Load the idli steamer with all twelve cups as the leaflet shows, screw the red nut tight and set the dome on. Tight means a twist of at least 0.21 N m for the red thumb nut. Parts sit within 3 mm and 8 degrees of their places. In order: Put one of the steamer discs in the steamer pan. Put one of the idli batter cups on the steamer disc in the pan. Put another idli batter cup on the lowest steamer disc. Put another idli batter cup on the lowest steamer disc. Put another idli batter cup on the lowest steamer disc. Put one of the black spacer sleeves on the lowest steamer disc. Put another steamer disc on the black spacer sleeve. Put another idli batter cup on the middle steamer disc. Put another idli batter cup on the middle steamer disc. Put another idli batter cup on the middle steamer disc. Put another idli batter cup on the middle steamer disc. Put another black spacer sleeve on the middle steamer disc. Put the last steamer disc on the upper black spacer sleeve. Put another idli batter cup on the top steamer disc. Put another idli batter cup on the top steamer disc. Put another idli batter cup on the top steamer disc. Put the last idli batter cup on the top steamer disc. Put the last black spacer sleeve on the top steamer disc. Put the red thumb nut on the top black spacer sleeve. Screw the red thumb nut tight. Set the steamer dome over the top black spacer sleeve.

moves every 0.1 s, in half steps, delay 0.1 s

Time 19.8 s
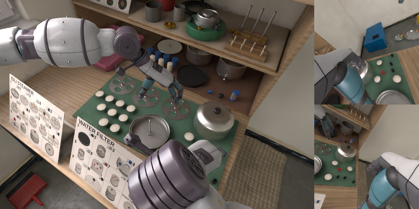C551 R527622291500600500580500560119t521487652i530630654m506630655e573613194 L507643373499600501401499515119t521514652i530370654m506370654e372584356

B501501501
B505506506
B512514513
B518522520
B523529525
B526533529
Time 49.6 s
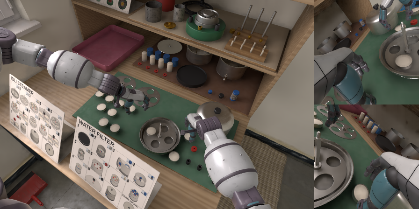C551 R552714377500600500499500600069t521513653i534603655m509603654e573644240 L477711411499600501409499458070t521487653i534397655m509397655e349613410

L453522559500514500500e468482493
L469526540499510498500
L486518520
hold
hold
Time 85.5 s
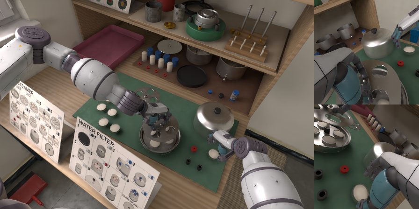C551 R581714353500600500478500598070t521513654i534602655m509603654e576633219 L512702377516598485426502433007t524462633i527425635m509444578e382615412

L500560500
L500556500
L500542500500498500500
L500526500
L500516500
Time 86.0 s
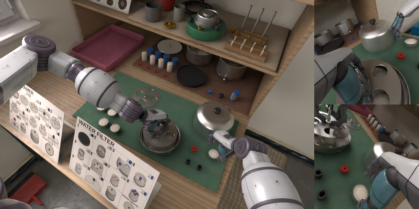C551 R581714353500600500478500598070t521513654i534602655m509603654e576633219 L511715377516598485427502432007t525462633i527425635m509444578e383623411

hold
hold
L500500500
hold
R502504499t500502500i500499500m500498500 Lt502492498i501508496
R502522496501500502500t500505500i500496500m500495500 L500500500t500497499i500503498
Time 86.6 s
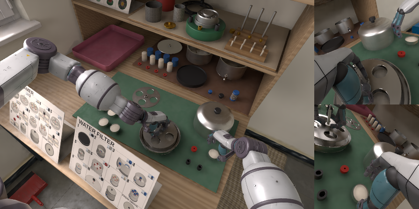C551 R581714353500600500478500598070t521513654i534602655m509603654e576633219 L511717377516598485427502432007t525462633i527425635m509444578e383624411

R502540493 L500502500t500501500i500499500
R502542493t500504500i500495500m500495500
R502528499t500504500i500495500m500495500 Lt500501500i500499500
R500514500i500495500m500495500 Lt500501500i500499500
Rt500504500i500494500m500495500 L500498500t500504500i500497500
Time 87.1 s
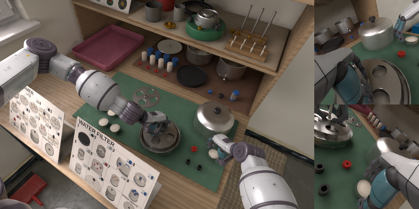C551 R582722352499600500478500598058t521518654i534597655m509596654e575636219 L511717377516598485427502432010t525464633i527423636m509444578e383624411

Rt500504500i500494500m500495500 L498486501t500507500i499491499m500501504e498482504
Rt500504500i500494500m500495500 L492472507t500509500i498489499m500502508
Rt500500499i500499499m500495500 L468470530503504503500t500505500m500502509
Rt500501499i500498499m501500500 L439478555504506505500t500501500i499497500m500501509e434458509
Rt501507499i500496499m500499499 L424484571505508506500m500500506e419454507
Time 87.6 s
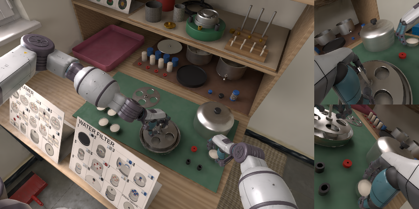C551 R582723352499600500478500598049t521521654i534590655m509590655e575636220 L509712379515598486426502433023t525473633i525413635m509446586e380620412

Rt501513499i499493500m500497499 L422486572505508506500m500499504e418456502
Rt501517498i499492499m500494498 L425488569505510506500m500499502e421458500
R500498500t501515498 L425490567505510506500e424460497
R500486500t501515498i499490498m500492498 L425490569507510508500m500500501e428462493
R494472502 L427486571507508508500e428460490
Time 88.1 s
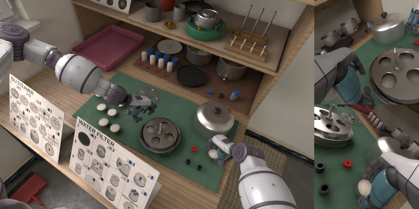C551 R581722352499600500478500598046t521523653i534590655m509590654e575636219 L487709399509599491420502439022t525472633i525412635m508445592e356608412

R462460511 L424490571505508506500e431460488
R427456523 L422494569505508506500e436462487
R405454531 L424494571507508508500
R401458532e504492523 L425494569507508508500
R401462532e503494529 L425498569505508506500e441486480
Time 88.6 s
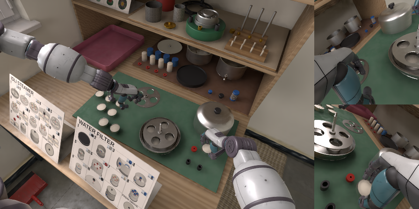C551 R569713356499600500478499598046t521523653i534589655m509589654e576634220 L469707415504600496416501445022t525472633i525412635m508446593e342600409

R402460534e503500534 L428502567505508506500e439500478
R398464532e501508538 L439514555505508506500e457506484
R400462534e500510543 L457516539505506503500e477500491
R401466535e498512549 L479512521e492498497
R404476532e496514554 Le499500498
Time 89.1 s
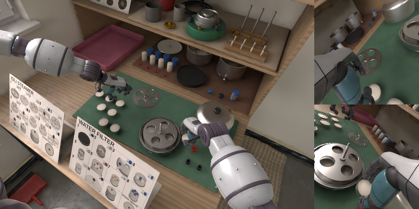C551 R540702365500600500479499598046t521523653i534589655m509589654e576635232 L452709431499600501413500451022t525472633i525412635m508446593e329599405

R420490527
R440502520
R467508510
hold
hold
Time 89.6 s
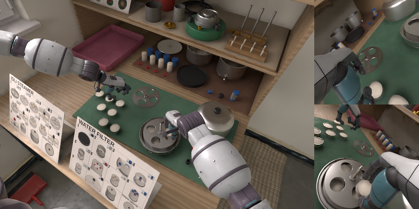C551 R524701371499600500479500598046t521523653i534589655m509589654e575638240 L451709432499600501413499451022t525472633i525412635m508446593e329599405

hold
R501522504
R501544507
R500550506
R501532502 L501500502
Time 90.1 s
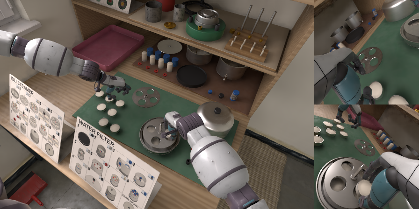C551 R524707371499600500478500598046t521523653i534589655m509589654e574642241 L451709431499600501413499451022t525472633i525412635m508446593e329599405

R499518496
R498510494
hold
R500504500
hold
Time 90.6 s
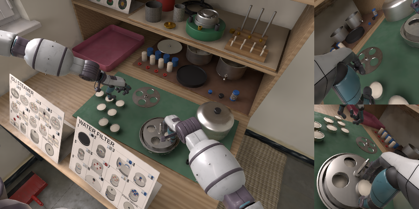C551 R524710371499600500478499598046t521523653i534589655m509589654e573643240 L452709432499600501413500451022t525472633i525412635m508446593e329599405

R501502502499500498500
hold
hold
Li500500501
Lt500502504i500495507m500500505
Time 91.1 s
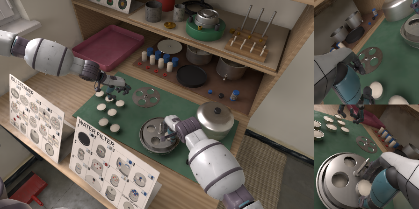C551 R525711371500600500478500598046t521523653i534589655m509589654e573643240 L452709432499600501413499451022t525472633i525412635m508446593e329599405

Lt500513515i501482517m499494527
Lt501527520i503468518m498465553
Lt501535514i504469511m498435553
Lt497529504i507478502m499438534
Li506491499m503461510
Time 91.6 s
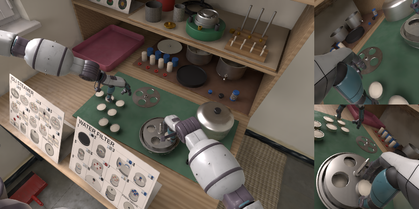C551 R525711371500600500478500598046t521523653i534589655m509589654e573643240 L452709432499600501413499451094t525503654i528377655m506401652e329599405

Li504496499m503480500
hold
Lt499501500
hold
hold
R500502500t501509499i499495499m500497499 L500504500t500492501i501506501m500504500
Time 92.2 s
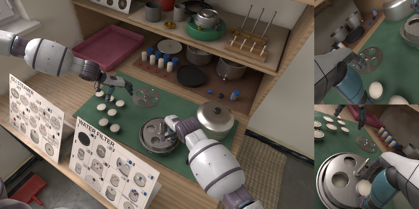C551 R525711371500600500478500598046t521523653i534589655m509589654e573643240 L452709432499600501413499451119t521514652i533370654m509370654e329599405

Rt500501500i500499500m500499500 L500508500t500489501i501509501m500507500
Rt500499500i500501500m500501500 L500514500t500489501i500511501m500510500
L500518500t500491500i500510500m500511500
Rt500499500i500501500m500501500 L500520500501500502500t500491500i500510500m500511500
R500498500i500501500m500501500 L498518501t500489500i500511500m500511500
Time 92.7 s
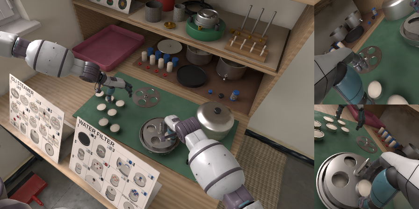C551 R525711371500600500478500598049t521521654i534591655m509590654e573643240 L452712432499600501413499451099t521501653i534383655m509380654e330600405

R500486497t500496500i500505500m500505500 L498514501t500494500i500511500m500511500
R506472492t500493500i500509500m500509500 L500510500t500494500i500504500m500505500
R529468470t500495500e513468463 L500506500t500496500i500504500m500505500
R552474444t500499500e515460432 Lt500496500m500504500
R565482428e512458413 L500500497t500499500i500501500m500501500
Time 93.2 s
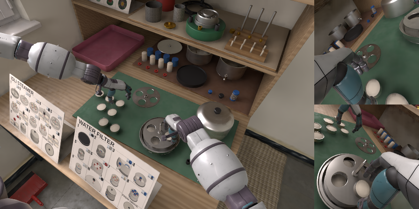C551 R528706367500600500478500598064t521515654i534599655m509599654e575638233 L451715432498600501413499451074t521489653i534396655m509394654e331602405

R567486424500502503500e508462411 Lt500494500i500503500m500503500
R568488426e504460412 Lt500499500i500500499m500501500
R567492427i499500500e501460415 Lt500495500i500503500m500503500
R568494429 Lt500501500i500499500m500501500
R566504430500502500500
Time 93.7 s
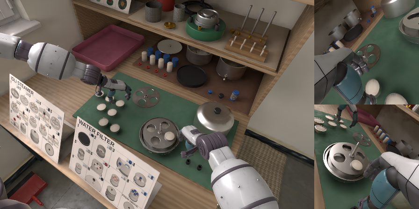C551 R544703350499600501479499598063t521516654i534600655m509600654e576629215 L452715432498600501413499451068t521486653i534398654m509397654e331602405

R554512443 Lt500502500m500499500
R537520460
R518516482
R506508495
hold
